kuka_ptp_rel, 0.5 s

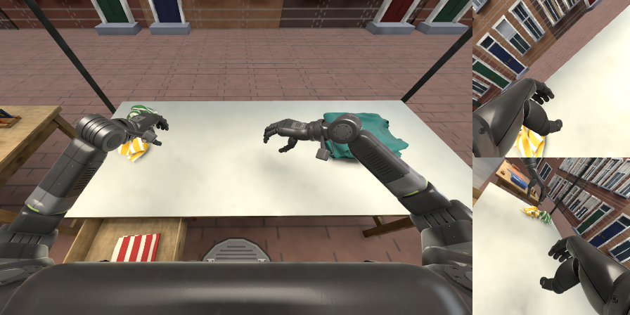R joints 34 51 -35 113 81 -52 -22, 446 -139 1002, 17 29 -94, 47 82 34, 50, tips 15 14 124, 21 79 125, 4 80 125, -13 79 122, -28 82 109. L joints 20 51 -15 121 38 -68 26, 484 282 1012, 26 -5 -97, -95 16 -26, 50, tips 15 -14 124, 21 -79 125, 4 -80 125, -13 -80 122, -28 -82 109. Torso joints 365. Base. Head 0 54. Camera 69 0 1447, 58 0 -81, 0 -100 0

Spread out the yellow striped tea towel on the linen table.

R: PTP_REL {A1 -0.18, A2 0.24, A3 0.11, A4 0.44, A5 -0.09, A6 0.12, A7 0.22}
R: GRIP(50.2)
L: PTP_REL {A1 -0.29, A2 0.18, A3 0.24, A4 0.41, A5 -0.01, A6 -0.03, A7 0.18}
L: GRIP(50.2)
SET_base({forward 52.5, left -2.8, turn_left -0.11})
